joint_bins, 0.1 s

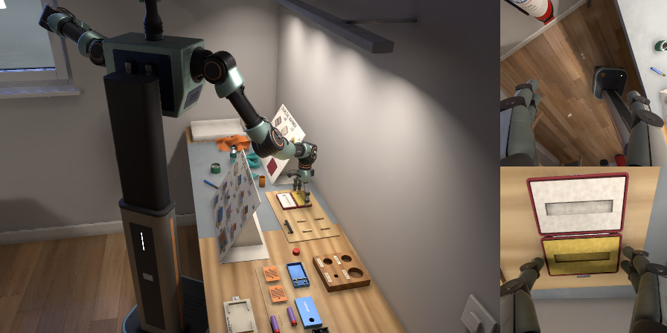R joints -1 34 65 39 -69 -49, 364 -502 35, 0 2 -100, 83 56 1, 117, tips 0 -69 145, 12 65 147, -12 65 147. L joints -23 111 128 -89 59 -48, 366 377 373, 0 0 -100, 0 -100 0, 126, tips 0 75 145, 12 -74 147, -12 -74 147. Torso joints 925. Base. Camera -1196 -839 1061, 82 31 -49, 36 -93 1

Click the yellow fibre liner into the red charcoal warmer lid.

127 129 130 129 127 129 235 128 128 128 128 128 128 128 128 128 128 128 128 128 128 128 255 128 128 128 128 128 128 128 128 128 128 128 128 128
